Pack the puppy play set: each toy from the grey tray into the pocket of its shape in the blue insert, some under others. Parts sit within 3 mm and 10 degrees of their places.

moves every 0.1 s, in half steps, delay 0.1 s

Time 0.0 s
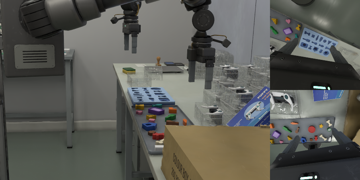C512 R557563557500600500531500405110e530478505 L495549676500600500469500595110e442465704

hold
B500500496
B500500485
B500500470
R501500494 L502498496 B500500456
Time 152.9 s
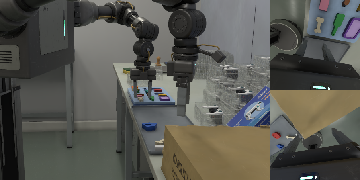C512 R534563481500600500479500402110e484478449 L511597645500600501600500509051e492505696

L515500356e620498384
L514500358498502501500e608498375
Re500500500 L515500356e599482357
L515500356500502500500e585482354
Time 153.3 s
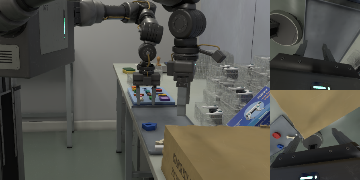C512 R534563481500600500479500402110e484477449 L514598615500600500600500508051e515504670

L514498358500502500500e566492354
L514498358e551498359
L514500358497504499500e535500357
L516500357
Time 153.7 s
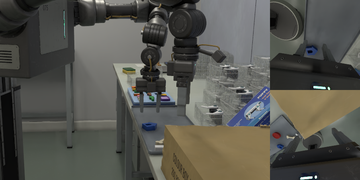C512 R534563481500600500479500402110e484477449 L517598590499600501600501507051e525503647

L516498357
L515498356500502500500
L515500356
Re500498500 L514500358499502498500e483502364
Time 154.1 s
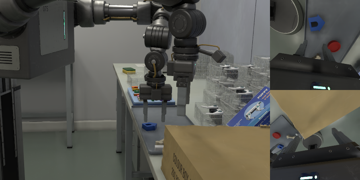C512 R534563481500600500479500402110e484478449 L520598557499600501600501505051e528504611

L516500360499502498500
L514500368499502498500
L511502391
L510504418499502498500
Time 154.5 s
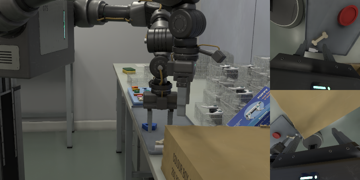C512 R534563481500600500479500402110e484477449 L523598530499600500600501504051e521505586

L509506454
L506508480
L502506496
L501506502
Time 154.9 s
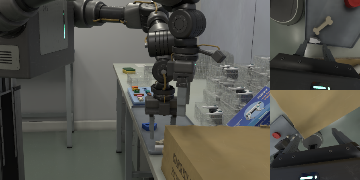C512 R534563481500600500479500402110e484477449 L524599524500600500600500503051e518507579

hold
hold
hold
hold
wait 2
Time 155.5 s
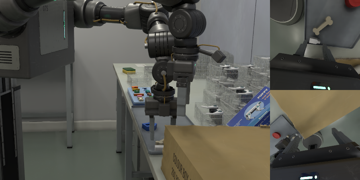C512 R534563481500600500479500402110e484477449 L524600524500600500600500503051e518507580

hold
L499508498
L499518498500502500500
L499526498
L500526500
L500522500
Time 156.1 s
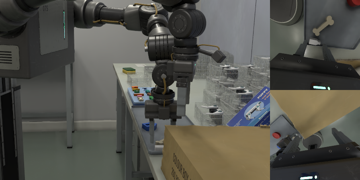C512 R534563481500600500479500402110e484477449 L524603524500600500600500502051e518510579

L498518501
L498512501
L500506500500500500460
L500500500500500500460
